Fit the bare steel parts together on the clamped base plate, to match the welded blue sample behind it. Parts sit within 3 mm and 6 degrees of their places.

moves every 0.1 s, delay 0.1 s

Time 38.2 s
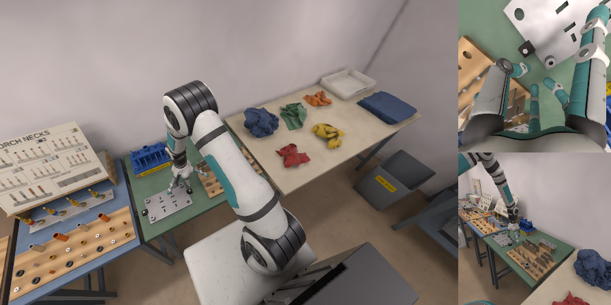C552 R447712375499600500453499588033t500475646i604466637m515520646r486520646l391464632e482562334

R554493505500504499500l497499497
R555494505500504499500i504499496l498499498
R554494505500503499500i504498496l496499496
R554494505500503499500
R554495505500503500500
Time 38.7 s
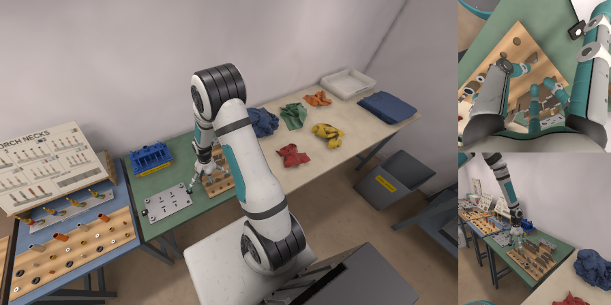C552 R475708378500600500458500591033t500475647i608465634m515521646r486520646l390464632e497555337

R554496505500503500500
R553500504500503499500i504499496
R550506504500503499500
R541515504500503499500
R528522503i502499498
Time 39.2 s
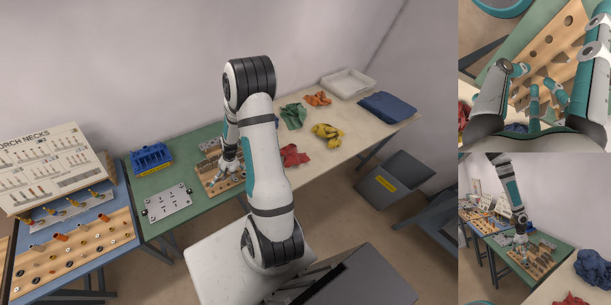C552 R503708381499600500463500593033t500475647i609464633m515521646r486520646l390464632e513552341

R515522501
R506516499
R501508499i504499496
R500503499
R500500499
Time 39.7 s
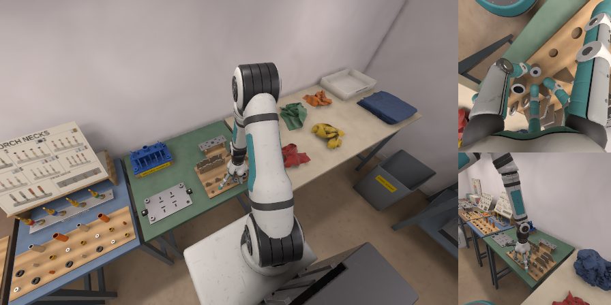C552 R511718381500600500465500594033t500475647i608464633m515521646r486520646l390464632e517559348

Ri502499498
hold
hold
Ri504499496
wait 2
R500505499
R500511499500499501500
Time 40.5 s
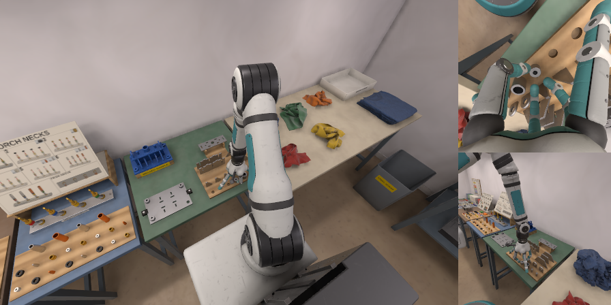C552 R511718382500600500465500594033t500475647i608465633m515521646r486520646l390464632e516559348

R500513499
R501512499
R501507499
hold
hold
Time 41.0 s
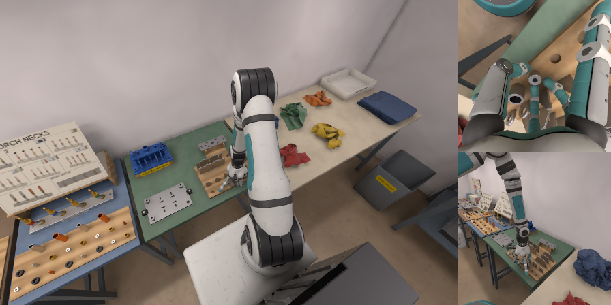C552 R511724381500600500464500593033t500475647i608465633m515520646r486519646l390464632e516564351

Rt500503500i505499496m498498500r502498500l497499497
Rt500505500m498497500r502497500
Rt500505500m498496500r503497500
Rt500499499m498496500r503497500
R500500500t500499499m497496500r503497500
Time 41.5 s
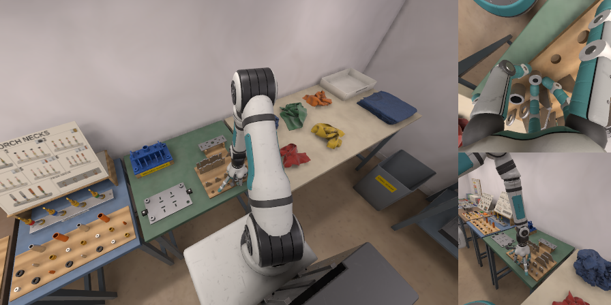C552 R511724381500600500464500593027t500478647i611464631m513517646r488517646l389464631e516564351

Rm497496500r502496500
Rm497496500r502496500
Rm497496500r503496500
Rt500501500m499499499r501499499l498499498
Rt500504499i500499500m498497498r502497498l499500499
